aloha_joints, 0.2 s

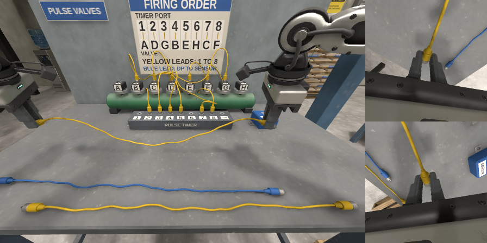R joints 133 46 -116 106 -71 92 -23, 431 -236 136, 13 -13 -98, 96 -24 16, 16. L joints 136 69 -119 97 -85 98 -49, 436 418 135, 16 16 -97, -94 -27 -20, 16. Torso joints 284. Base. Head 0 32. Camera 129 0 328, 84 0 -54, 0 -100 0
[2.369, 1.200, -2.068, 1.701, -1.487, 1.708, -0.855, 0.15, 2.327, 0.811, -2.019, 1.842, -1.242, 1.599, -0.407, 0.15, 0.284, 0.000, 0.000, 0.000, 0.001, 0.565]

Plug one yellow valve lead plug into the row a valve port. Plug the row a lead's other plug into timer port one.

[2.359, 1.149, -2.023, 1.528, -1.429, 1.658, -0.847, 0.00, 2.330, 0.748, -1.987, 1.705, -1.192, 1.535, -0.381, 0.00, 0.283, 0.000, 0.000, 0.000, 0.001, 0.565]
